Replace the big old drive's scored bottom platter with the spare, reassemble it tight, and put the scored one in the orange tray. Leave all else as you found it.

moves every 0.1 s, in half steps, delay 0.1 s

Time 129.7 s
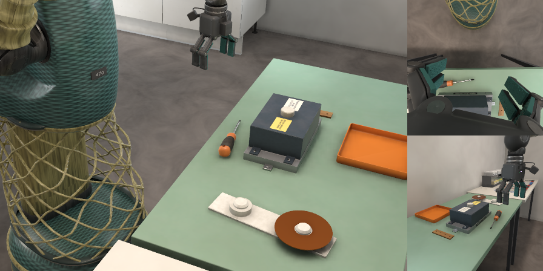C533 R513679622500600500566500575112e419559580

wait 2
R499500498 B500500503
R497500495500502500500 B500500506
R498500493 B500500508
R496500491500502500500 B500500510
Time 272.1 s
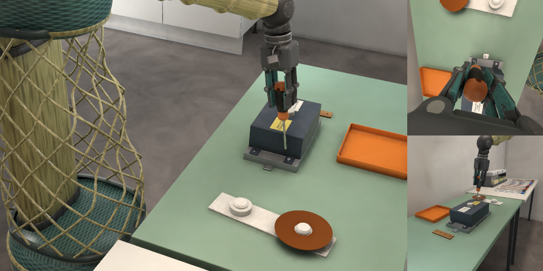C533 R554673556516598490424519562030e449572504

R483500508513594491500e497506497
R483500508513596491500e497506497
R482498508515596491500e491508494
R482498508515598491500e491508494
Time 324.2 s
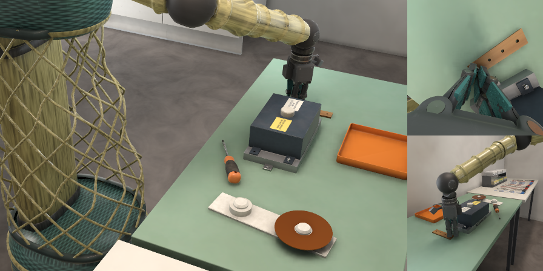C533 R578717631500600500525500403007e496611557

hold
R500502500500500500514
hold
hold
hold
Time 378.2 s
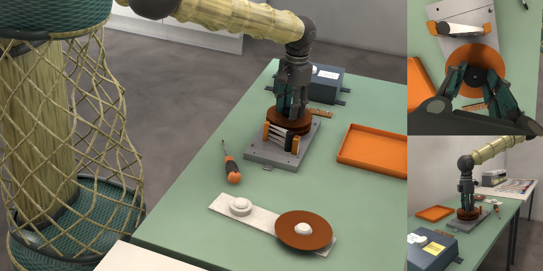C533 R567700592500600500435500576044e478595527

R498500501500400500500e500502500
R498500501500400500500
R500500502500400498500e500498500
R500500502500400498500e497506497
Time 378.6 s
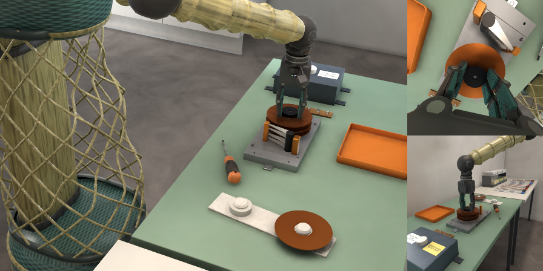C533 R567700592500600500401500510044e478595527

R498500501500400498500
R498500501500400498500e499502498
R498500501500398498500
R498500501500400498500e497502497
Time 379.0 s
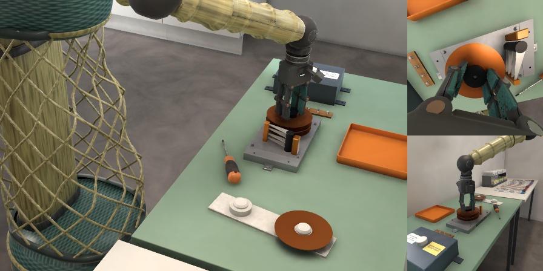C533 R567700592500600500421500439044e478595527

R498500501500400498500e497502497
R498500501500400500500e500504500
R498500501500400500500e497504497
R498500501500400500500
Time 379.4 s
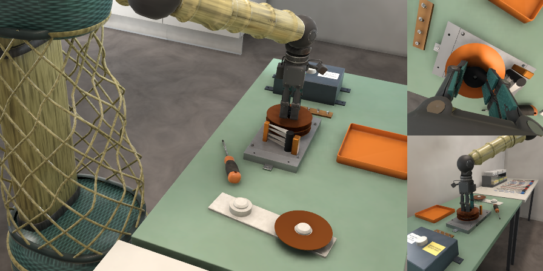C533 R567700592500600500484500401044e478595527

R498500501500406500500e500498500
R498500501500442500500
R498500501500480500512
hold
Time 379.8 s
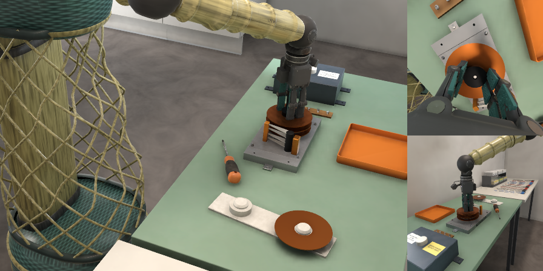C533 R567700592500600500537500407044e478595527

hold
hold
R502498500500508500500
R502498500500542500500e500504500
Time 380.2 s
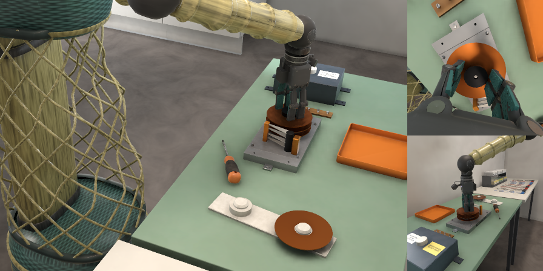C533 R567700592500600500537500407056e478595527

R500498500500578500500
R500500500500594500500e497502497
R500500500500596500500
R500500500500598500500e500500500
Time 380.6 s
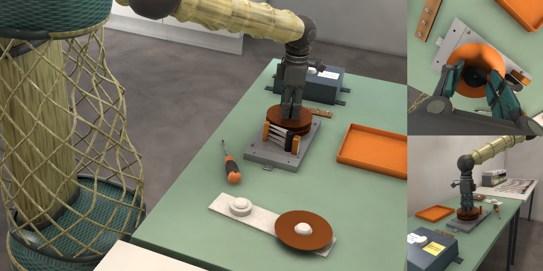C533 R567700592500600500481500402056e478595527

R500498502500598500500e497502497
R500500502502596500500
R500500500500596500500e500500500
R500500500500598500500
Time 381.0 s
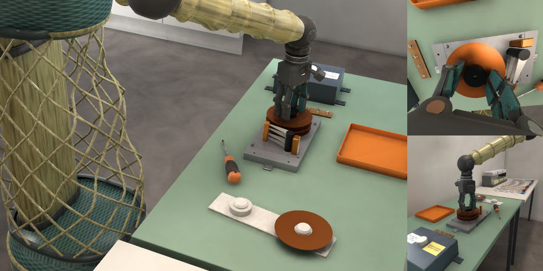C533 R567700592500600501420500440056e477595527

R500500502500598500500e500504500
R500498500500598500500
R500500500500596500500e500502500
R500500500500596500500
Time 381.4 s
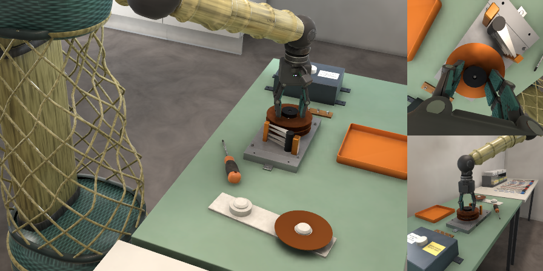C533 R567700592500600500401500511056e477595527

R500500500500598500500e500502500
R500498502500598500500
R500500502502598500500e500502500
R500498500502598500500e497504497
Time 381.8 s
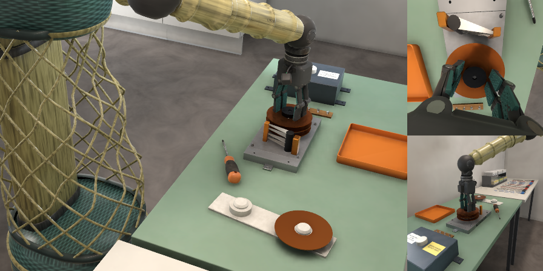C533 R567700592501600500433501575056e478595527

R500500500500590500500
R500500500500556500500e500500500
R500500502500520500480
hold
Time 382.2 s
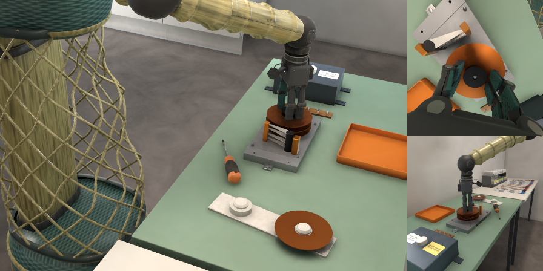C533 R567700592500600500481500598056e477595527

hold
hold
hold
hold
R502500500500458500500e500502500
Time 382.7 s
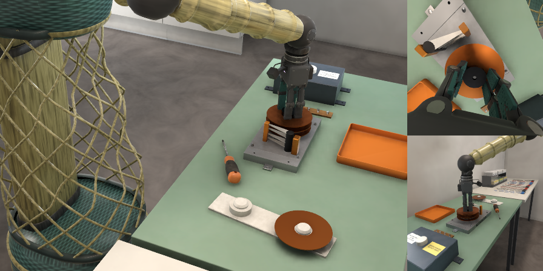C533 R567700592500600500481500598044e477595527

R502500500500416500500
R502500500500402500500e500500500
R502500500500402500500
R501500502500402500500e498502500
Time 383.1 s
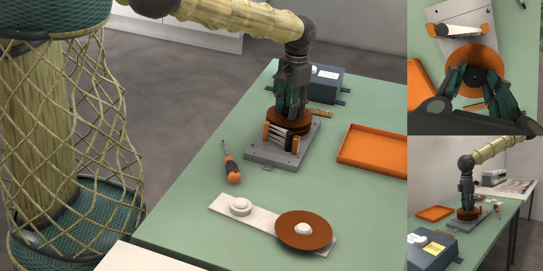C533 R567700592500600500437500578044e477595527

R501500502500402498500
R501500502500400498500e497502497
R501500502500400500500
R501500504500402500500e500504500
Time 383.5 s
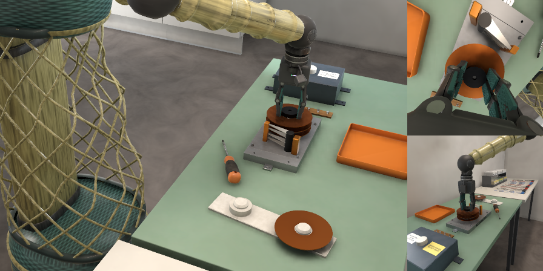C533 R567700592500600500401500515044e477595527

R499500504500402498500
R499500504500400498500e497502497
R499500504500400498500e497504497
R499500504500402500500
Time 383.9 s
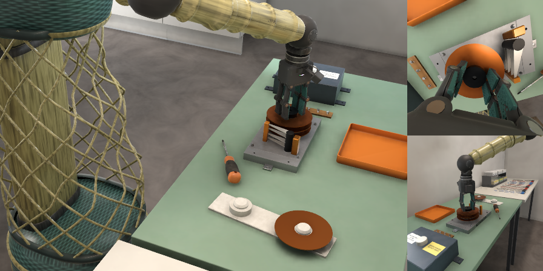C533 R567700592500600500417500444044e477595527

R497500503500402500500e500500500
R497500503500402500500e497508497
R497500503500400500500
R497500503502400500500e500500500
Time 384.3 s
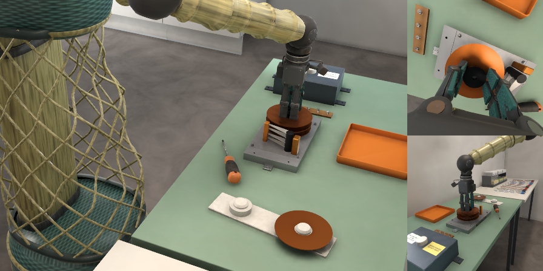C533 R567700592500600500476500403044e478595527

R497500503500408500500
R497498503500444500500e497498497
R498494501
R496494501500496502500
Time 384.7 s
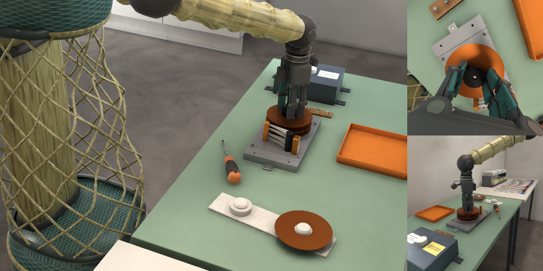C533 R567700592500600500536500407044e478595527

hold
hold
R497482503
R494466509e495484495
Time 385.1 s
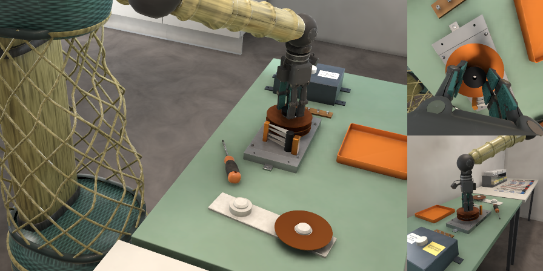C533 R567699592500600500538500407044e478594527

R485456535502496500500
R476460562500490500500
R469482591500486500500e523486524
R463508606500484500500
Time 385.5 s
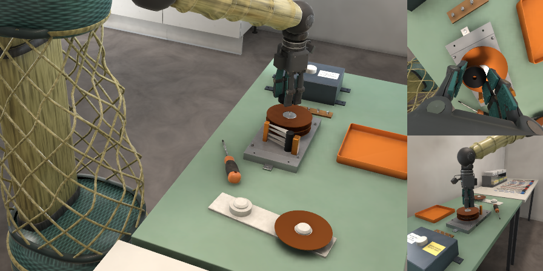C533 R564691599500600500541500409044e478589527

R460532609500484502500
R463546604500486502500e534534546
R465562598500488500500e535552550
R467568591502488499500e531550549
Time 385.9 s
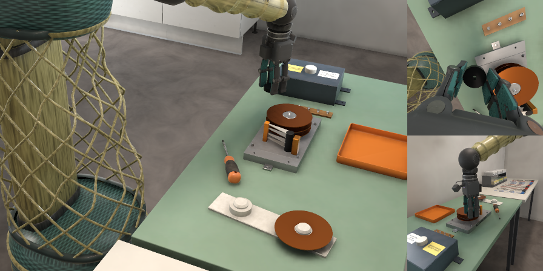C533 R556697622499600499551500414044e486592537

R471572575502490500500e527546546
R480566555e521544540
R488556530500498500500e510540525
R498538510
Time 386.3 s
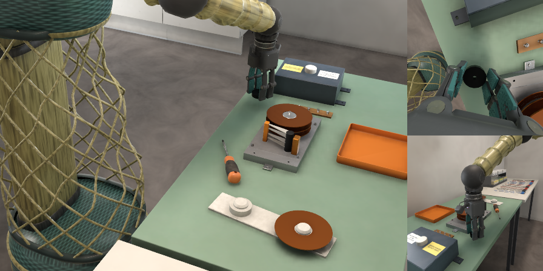C533 R550712639499600500557500418044e492603547

R500522502
hold
R500498498
hold
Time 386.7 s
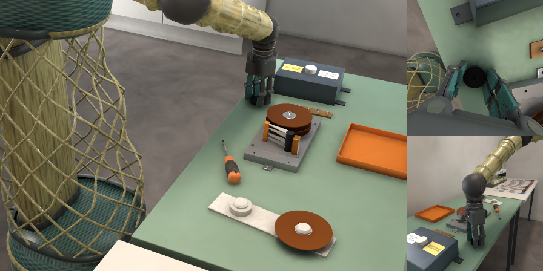C533 R550718640499600500557500418044e493606549

hold
hold
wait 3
R500502498
R500504500
